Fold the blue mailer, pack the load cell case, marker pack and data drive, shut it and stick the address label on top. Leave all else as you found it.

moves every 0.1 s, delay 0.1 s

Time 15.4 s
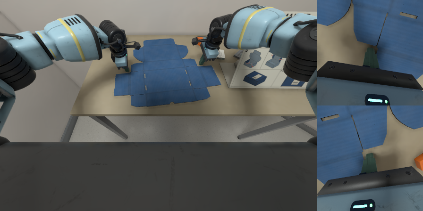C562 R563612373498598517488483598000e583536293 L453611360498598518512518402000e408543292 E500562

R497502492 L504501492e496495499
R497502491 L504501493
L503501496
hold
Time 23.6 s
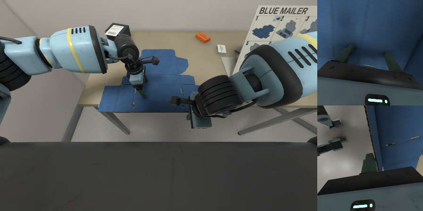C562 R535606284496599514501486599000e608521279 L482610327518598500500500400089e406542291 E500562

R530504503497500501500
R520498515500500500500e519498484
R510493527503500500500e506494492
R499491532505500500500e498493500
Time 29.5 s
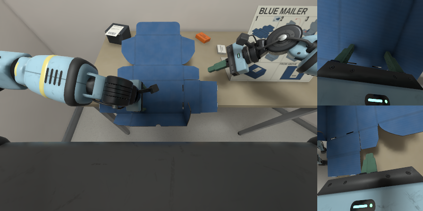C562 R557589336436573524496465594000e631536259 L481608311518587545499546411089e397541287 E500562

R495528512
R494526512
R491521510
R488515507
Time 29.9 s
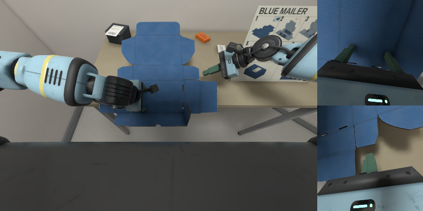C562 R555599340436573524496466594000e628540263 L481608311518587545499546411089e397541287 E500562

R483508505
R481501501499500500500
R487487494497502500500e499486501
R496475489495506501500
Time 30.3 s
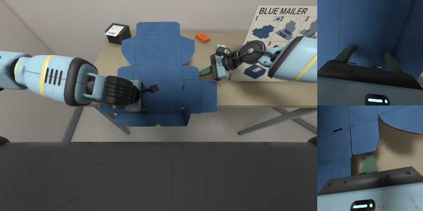C562 R548603342436573524496466594000e624541267 L481608311518587545499546411089e397541287 E500562

R498472487493510500500
R496477488492512498500
R492481491491513496500
R491485492491514495500
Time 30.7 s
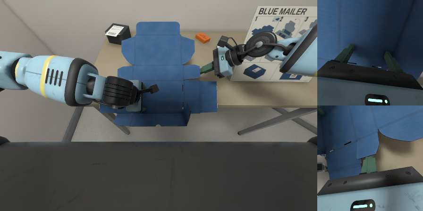C562 R546592336440576525508475596000e626532265 L481608311518587545499546411089e397541287 E500562

R490489494492515493500
R491492496493515492500e485470508
R491494497494515491500e482473510
R490494498494515491500e482480511
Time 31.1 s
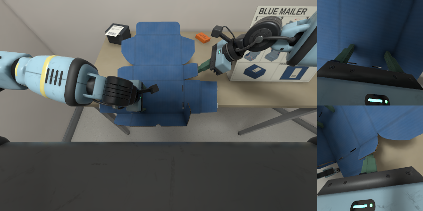C562 R542586333455585528530485594000e620518268 L481608311518587545499546411089e397541287 E500562

R490495499494515492500e482486512
R490495500495515492500e479487513
R490496500495516491500e478490514
R489496500495516492500e477493515
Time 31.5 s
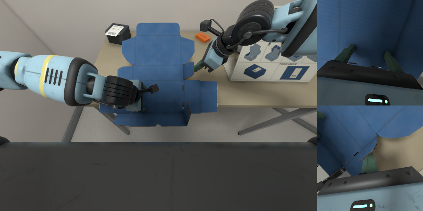C562 R538583332471591529547488587000e614513272 L481608311518587545499546411089e397541287 E500562

R487498500495516493500
R486499501494516494500
R484501502494516495500
R483502503494516496500
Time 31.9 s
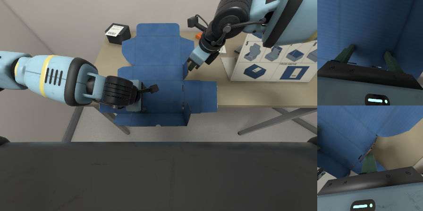C562 R533582332488596526566488574000e602509279 L481608311518587545499546411089e397541287 E500562

R482505504494516497500 L500506504
R482508506494517498500
R483512508493517499500
R484516510493517500500
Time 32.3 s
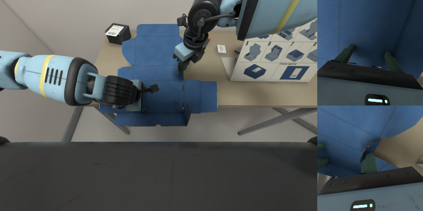C562 R525584333498598518582491557000e589509285 L481608311518588545499546411089e397541287 E500562

R486524512493516501500
R489528513493514501500
R493519509496509501500
R498505504498504500500
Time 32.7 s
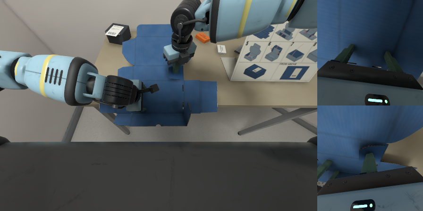C562 R519593337500600507593497536000e578516291 L481608311518588545499545411089e397541287 E500562

R503488504494505500500 L500507504
R507475508489508500500
R508469510487509499500
R508470508487509499540
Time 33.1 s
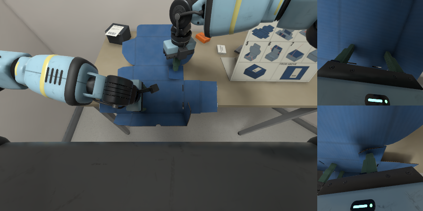C562 R520589340500600497596500527000e576517291 L481608311518588545499545411089e397541287 E500562

R512475505488510499540
R517480502488512498538
R521485499489513497500
R521490497491512497500
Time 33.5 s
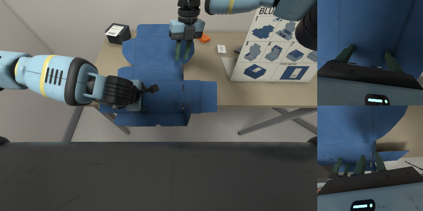C562 R526576341500597476600502509042e571517292 L481608311518588545499546411089e397541287 E500562

R515495499494508498500
hold
R500501501
hold
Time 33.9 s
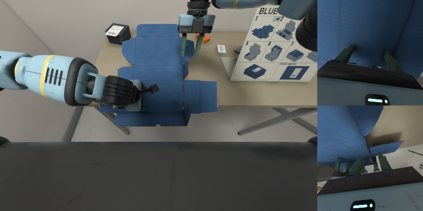C562 R531574340499595470600501499044e572518292 L481608311518588545499546411089e397541287 E500562

R500501501500499499470
R500509498e502498498
R500522494500500500500
R501527493
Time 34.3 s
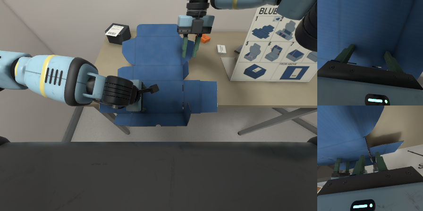C562 R531577339500595470600500500017e573518292 L481608311518588545499546411089e398541287 E500562

R501525494
R500517496
hold
hold
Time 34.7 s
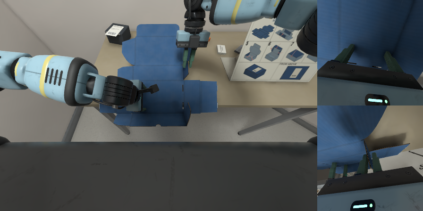C562 R531586337500595470600500499014e576521292 L481608311518588545499546411089e397541287 E500562

R500500501500500500486
hold
hold
hold
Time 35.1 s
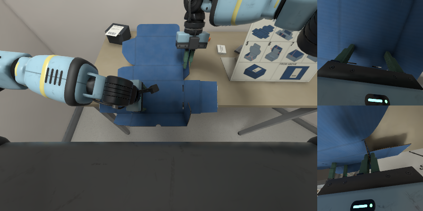C562 R531586336500595470600500500003e576521292 L482608311518587545499546411089e398541287 E500562

hold
R502503502505500499500 L499507504498499500500
R502506501513500499500 L499509505493499500500
R503509499518500499500 L499510505489500501500
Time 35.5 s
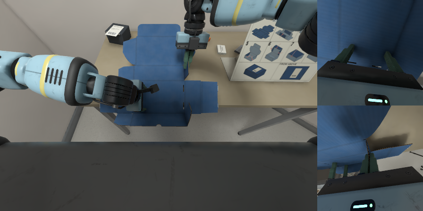C562 R531586336499596472600501499002e577520292 L482608311518588543499544410089e398541287 E500562

R503510498520500499500 L499510504488500501500
R503511498520500499500 L499511504489500501500
R502512497520500499500 L499511503489500500500
R502513496520500499500 L499511503488499500500e503500502
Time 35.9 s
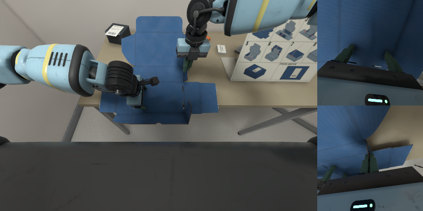C562 R531590335499600503600501499003e589512286 L482609311518595524499524403089e398540287 E500562

R502514494519500499500e514496493 L499511502488499501500e506502503
R503515493519500499500e514505496 L499511502489499501500e506506503
R502516493519500499500e513509498 L499511501489500501500
R502514492519500499500e509508499 L499510501492500500500
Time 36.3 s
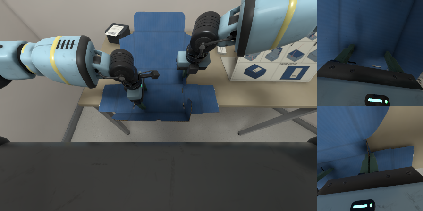C562 R531595332499596529600501499003e594511284 L482610312518598507499507400089e400539288 E500562

R502510492518500499500
R502509494513500499500
R502508498
hold
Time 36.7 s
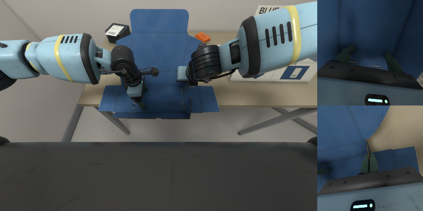C562 R531597329500584554600501500002e596513284 L482610312518598500499500400089e401540289 E500562

hold
L499506500
L499494499
L498480498500500501460
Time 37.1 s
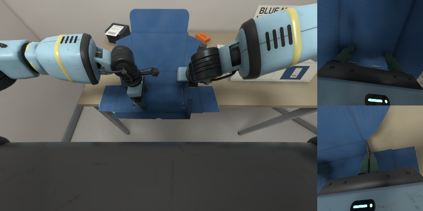C562 R531597329500584554600501500002e596513284 L482610311518598500499500400090e400540288 E500562

L498466494504499502460
L497462487506499504461
L495463482509500505500
L495468477510500505500e495471494
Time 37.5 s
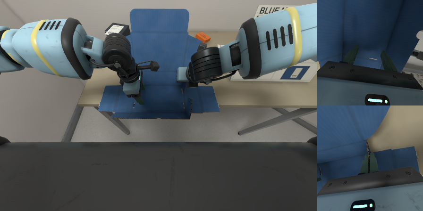C562 R531597329500584554600501500002e596513283 L481598308515599505500505400058e399533287 E500562

L496479468509499503500e498477495
L498490460508499501500e497485496
L499497456508500500500e502490499
L498502458507500500500
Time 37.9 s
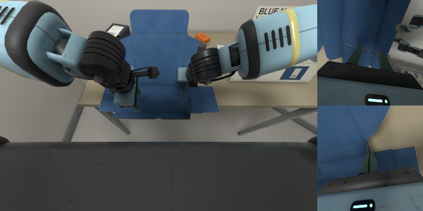C562 R531597329500585553600501500002e596513283 L479588294511597520500520402048e397523285 E500562

L500511476505500500500
L500524494503500500500
L500531505502500500500
L500530510503500500460
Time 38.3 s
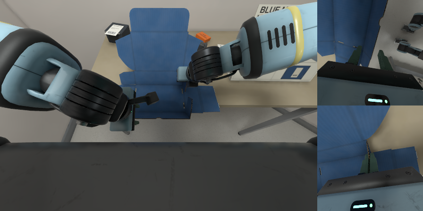C562 R531596328500584554600501500002e597513283 L478594283511595529500529404048e400527287 E500562

L501518514509501500460e505509504
L501506515513501500460
L500500512505501500471
L500499508492501500500
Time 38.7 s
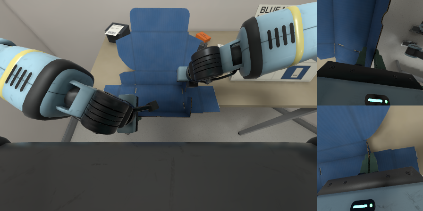C562 R531596329500584554600501500002e597513283 L479601288511591540500540409014e402530289 E500562

L500499506485500501500
R502508499500500499500 L500500506484500501500
R503509496504500499500 L499501506484500501500
R503509493508501499500e499504503 L499501506483500501500
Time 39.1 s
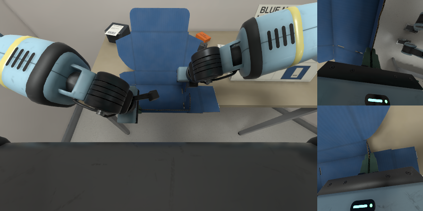C562 R531596328500583555600501500002e597514283 L479599291511597522499523403003e398528287 E500562

R503510492509501499500 L499502506483500501500
R503511493508501499500 L499502505484499501500
R503513494507501499500 L500502503490499500500
R503514494506501499500
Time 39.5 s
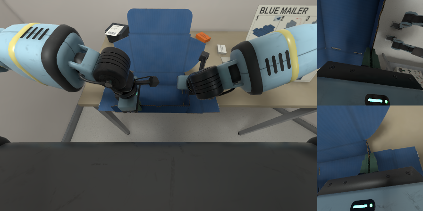C562 R531598326500572569600501500002e596518285 L479599294511599500499500400003e398530287 E500562

R503516495503501499500
R502517497499501499500
R502517499498500499500
R503516501498500499500
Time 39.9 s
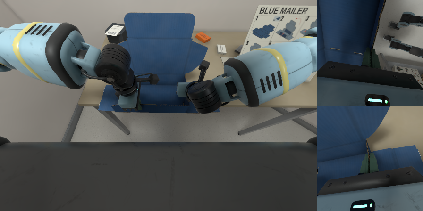C562 R531599324500566575600500499003e595521287 L479600294511599500499500400003e398530287 E500562

R503515502498501500500
R503515503e496504503
Re495503503
hold
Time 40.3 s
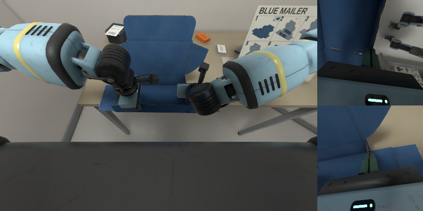C562 R531601324500565576600501500003e594522287 L479600295511599500499500400003e398531287 E500562

L499502500498500500537
R503515503500501499500
R503515504503501499500 L498502501
L485502503
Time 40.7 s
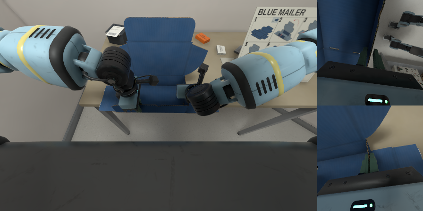C562 R531601324500565576600501500002e594522288 L478601294511599499499499400025e398531287 E500562

L471503505
L464504507500500500500
L463504507
L466504509501500501500
